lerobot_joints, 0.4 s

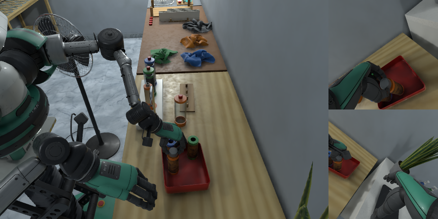R joints 72 80 -55 134 -112 80 -127, 421 -251 304, 0 0 -100, 100 0 0, 96, tips 15 -12 123, 21 106 124, 4 106 125, -13 107 122, -28 104 102. L joints 93 21 -107 94 50 -71 93, 533 6 132, 0 1 -100, -99 -13 0, 27, tips 15 -27 124, 21 -69 125, 4 -68 125, -12 -63 122, -27 -65 110. Torso joints 313. Base. Camera 532 -521 806, -3 75 -66, 100 0 -4
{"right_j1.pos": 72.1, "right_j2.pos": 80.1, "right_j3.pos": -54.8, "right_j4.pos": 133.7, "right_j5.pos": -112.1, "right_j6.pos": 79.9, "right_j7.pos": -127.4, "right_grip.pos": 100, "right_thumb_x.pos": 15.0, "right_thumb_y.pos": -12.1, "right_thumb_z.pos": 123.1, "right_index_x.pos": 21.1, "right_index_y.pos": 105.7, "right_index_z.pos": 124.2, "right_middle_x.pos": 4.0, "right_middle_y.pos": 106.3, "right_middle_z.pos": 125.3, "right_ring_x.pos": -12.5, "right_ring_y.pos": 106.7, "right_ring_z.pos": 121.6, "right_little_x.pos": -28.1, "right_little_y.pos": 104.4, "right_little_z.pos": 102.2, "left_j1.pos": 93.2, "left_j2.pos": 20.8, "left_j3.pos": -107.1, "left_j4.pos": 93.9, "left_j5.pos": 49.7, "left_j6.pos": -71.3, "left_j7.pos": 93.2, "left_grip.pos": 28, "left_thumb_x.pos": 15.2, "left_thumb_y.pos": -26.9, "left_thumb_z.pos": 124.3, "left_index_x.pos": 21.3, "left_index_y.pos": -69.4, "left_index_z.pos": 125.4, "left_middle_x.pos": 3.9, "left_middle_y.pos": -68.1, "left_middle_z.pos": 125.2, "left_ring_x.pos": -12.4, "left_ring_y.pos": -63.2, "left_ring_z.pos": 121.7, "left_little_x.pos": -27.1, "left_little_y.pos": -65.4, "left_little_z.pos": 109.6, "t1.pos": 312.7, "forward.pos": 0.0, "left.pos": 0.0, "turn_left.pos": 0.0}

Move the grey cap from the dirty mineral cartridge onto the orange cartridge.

{"right_j1.pos": 72.1, "right_j2.pos": 80.1, "right_j3.pos": -54.8, "right_j4.pos": 133.8, "right_j5.pos": -112.0, "right_j6.pos": 80.0, "right_j7.pos": -127.3, "right_grip.pos": 100, "right_thumb_x.pos": 14.9, "right_thumb_y.pos": -12.0, "right_thumb_z.pos": 123.1, "right_index_x.pos": 21.1, "right_index_y.pos": 105.6, "right_index_z.pos": 124.3, "right_middle_x.pos": 3.9, "right_middle_y.pos": 106.3, "right_middle_z.pos": 125.3, "right_ring_x.pos": -12.6, "right_ring_y.pos": 106.7, "right_ring_z.pos": 121.6, "right_little_x.pos": -28.2, "right_little_y.pos": 104.3, "right_little_z.pos": 102.2, "left_j1.pos": 96.5, "left_j2.pos": 23.2, "left_j3.pos": -106.5, "left_j4.pos": 97.1, "left_j5.pos": 52.4, "left_j6.pos": -72.5, "left_j7.pos": 92.1, "left_grip.pos": 12, "left_thumb_x.pos": 16.0, "left_thumb_y.pos": -34.2, "left_thumb_z.pos": 122.9, "left_index_x.pos": 21.0, "left_index_y.pos": -64.5, "left_index_z.pos": 124.5, "left_middle_x.pos": 4.0, "left_middle_y.pos": -65.8, "left_middle_z.pos": 124.3, "left_ring_x.pos": -12.4, "left_ring_y.pos": -63.2, "left_ring_z.pos": 121.7, "left_little_x.pos": -27.1, "left_little_y.pos": -65.3, "left_little_z.pos": 109.6, "t1.pos": 312.6, "forward.pos": 0.0, "left.pos": 0.0, "turn_left.pos": 0.0}
